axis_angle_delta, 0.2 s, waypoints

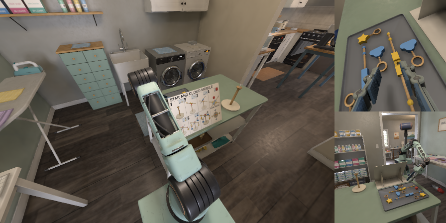R 660 -232 933, 3 -78 -63, -99 4 -11, 42. Base. Head -27 44. Camera -6 97 1501, 64 -33 -70, -45 -89 0

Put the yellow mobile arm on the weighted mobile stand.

position: -0.2 -0.9 -3.7; rotation: -0.08 0.88 0.47 5.8
base: 0.0 0.0 0.0
